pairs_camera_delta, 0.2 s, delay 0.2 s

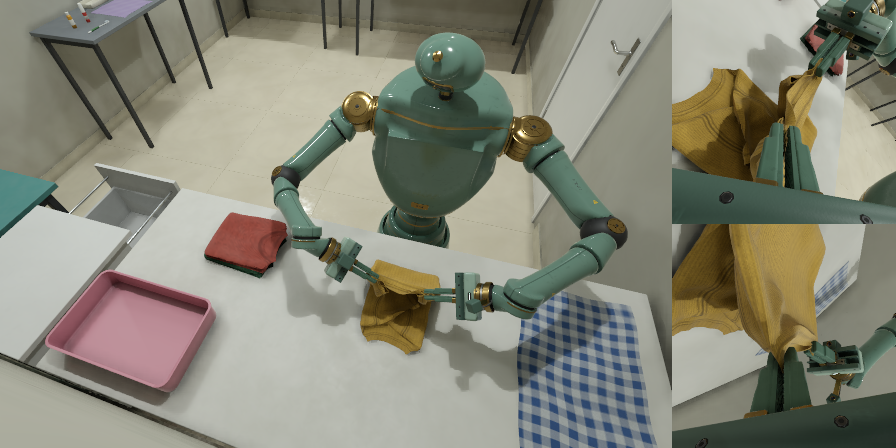R 99 142 926, 84 52 16, 52 -85 5, 3. L 241 181 889, -80 8 60, 3 -98 17, 4. Base. Camera 964, -3 -62 -78

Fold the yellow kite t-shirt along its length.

R: position x=-5 y=+2 z=-17 rotation rx=+2.4 ry=+1.5 rz=+0.3 grip=-3 | L: position x=-5 y=+3 z=-18 rotation rx=+2.4 ry=-0.2 rz=-1.7 grip=-4 | base forward=+0 left=+0 turn_left=+0.0
